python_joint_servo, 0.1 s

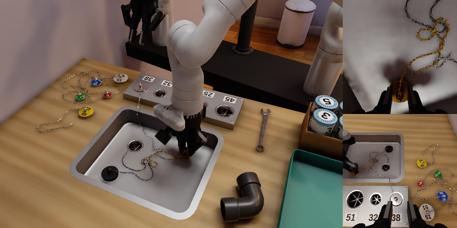R joints 24 2 -15 129 45 23 -66, 428 -147 239, 56 10 -82, 17 -99 0, 23. L joints 17 50 -14 83 14 49 -24, 557 99 37, 0 0 -100, -21 -98 0, 24. Camera 1000 360 632, -60 -42 -68, -56 83 -2
right.servo_j([0.411, 0.035, -0.257, 2.258, 0.777, 0.407, -1.148])
right.gripper.move(0.023)
left.servo_j([0.295, 0.872, -0.246, 1.452, 0.251, 0.850, -0.412])
left.gripper.move(0.024)

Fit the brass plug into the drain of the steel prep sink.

left.servo_j([0.295, 0.872, -0.246, 1.453, 0.252, 0.849, -0.412])
left.gripper.move(0.000)
